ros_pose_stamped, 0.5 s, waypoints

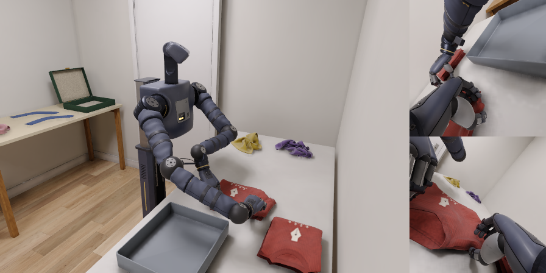R 603 -207 28, 4 50 -86, 6 86 50, 30, tips 15 24 125, 21 69 125, 4 69 125, -12 70 122, -28 72 109. L 393 -233 33, 0 0 -100, -87 49 0, 32, tips 15 -23 124, 21 -71 125, 4 -70 125, -13 -71 122, -28 -73 109. Base. Camera 858 -1148 742, -43 82 -36, 88 47 2
right_pose: {position: {x: 0.6032, y: -0.2067, z: 0.0282}, orientation: {x: 0.036, y: 0.965, z: 0.260, w: 0.009}}
right_gripper: {position: 0.0303}
right_thumb: {thumb_x: 0.0152, thumb_y: 0.0242, thumb_z: 0.1245}
right_index: {index_x: 0.0209, index_y: 0.0695, index_z: 0.1251}
right_middle: {middle_x: 0.0043, middle_y: 0.0694, middle_z: 0.1253}
right_ring: {ring_x: -0.0124, ring_y: 0.0696, ring_z: 0.1220}
right_little: {little_x: -0.0279, little_y: 0.0721, little_z: 0.1093}
left_pose: {position: {x: 0.3927, y: -0.2331, z: 0.0327}, orientation: {x: -0.503, y: 0.864, z: 0.000, w: 0.000}}
left_gripper: {position: 0.0319}
left_thumb: {thumb_x: 0.0151, thumb_y: -0.0235, thumb_z: 0.1240}
left_index: {index_x: 0.0209, index_y: -0.0706, index_z: 0.1252}
left_middle: {middle_x: 0.0040, middle_y: -0.0702, middle_z: 0.1250}
left_ring: {ring_x: -0.0128, ring_y: -0.0711, ring_z: 0.1217}
left_little: {little_x: -0.0276, little_y: -0.0731, little_z: 0.1092}
base: {forward: 0.0000, left: 0.0000, turn_left: 0.000}

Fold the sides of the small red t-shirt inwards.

right_gripper: {position: 0.0147}
right_thumb: {thumb_x: 0.0153, thumb_y: 0.0327, thumb_z: 0.1245}
right_index: {index_x: 0.0208, index_y: 0.0625, index_z: 0.1251}
right_middle: {middle_x: 0.0043, middle_y: 0.0605, middle_z: 0.1253}
right_ring: {ring_x: -0.0124, ring_y: 0.0589, ring_z: 0.1220}
right_little: {little_x: -0.0270, little_y: 0.0622, little_z: 0.1094}
left_pose: {position: {x: 0.3927, y: -0.2332, z: 0.0327}, orientation: {x: -0.503, y: 0.864, z: 0.000, w: 0.000}}
left_gripper: {position: 0.0191}
left_thumb: {thumb_x: 0.0153, thumb_y: -0.0292, thumb_z: 0.1239}
left_index: {index_x: 0.0209, index_y: -0.0632, index_z: 0.1252}
left_middle: {middle_x: 0.0041, middle_y: -0.0617, middle_z: 0.1251}
left_ring: {ring_x: -0.0128, ring_y: -0.0615, ring_z: 0.1218}
left_little: {little_x: -0.0277, little_y: -0.0642, little_z: 0.1092}
base: {forward: -0.0001, left: 0.0000, turn_left: 0.000}
